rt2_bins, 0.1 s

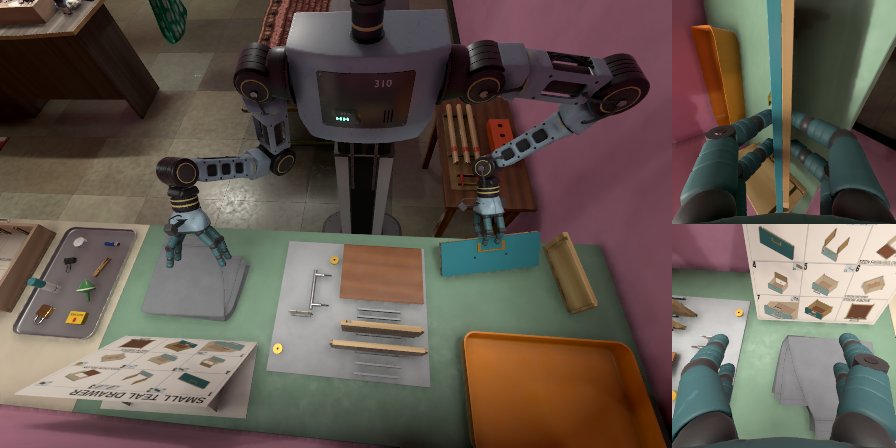R 411 -399 260, 64 5 -77, 9 -100 0, 112, tips 19 -66 131, 19 66 131, -19 66 131, -19 -66 131. L 230 394 85, 72 15 -68, -67 -9 -73, 11, tips 19 11 130, 19 -16 131, -19 -16 131, -19 12 130. Base. Camera 660 11 947, -47 -9 -88, -8 99 -6

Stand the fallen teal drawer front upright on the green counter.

0 128 128 128 128 128 128 0 128 128 128 128 128 128 128 128 128 128 128 128 139 127 132 125 144 127 255 128 128 128 128 128 128 128 128 128 128 128 128 128 128 128
